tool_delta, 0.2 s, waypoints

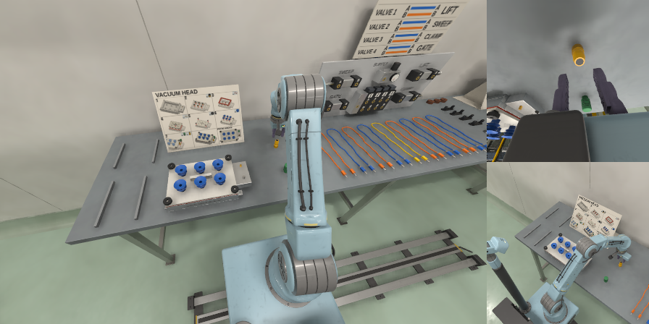R 161 534 658, 0 100 0, 99 0 13, 35. Base. Camera 624, 0 75 66, 100 0 0

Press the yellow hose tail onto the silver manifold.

R503505512500501499500 B500501500
